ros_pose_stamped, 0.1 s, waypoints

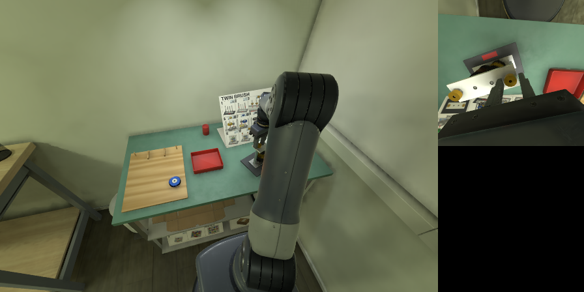R 492 -201 990, 0 0 -100, -31 95 0, 35. Base. Head -16 46. Camera 19 131 1543, 67 -19 -72, -28 -96 0
pose: {position: {x: 0.4919, y: -0.2014, z: 0.9905}, orientation: {x: 0.158, y: -0.987, z: -0.002, w: 0.001}}
gripper: {position: 0.0347}
base: {forward: 0.0000, left: 0.0000, turn_left: 0.000}
head: {pan: -0.279, tilt: 0.802}

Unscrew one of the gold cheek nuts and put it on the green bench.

pose: {position: {x: 0.4913, y: -0.2018, z: 0.9904}, orientation: {x: 0.080, y: -0.997, z: -0.002, w: 0.001}}
gripper: {position: 0.0157}
head: {pan: -0.282, tilt: 0.801}
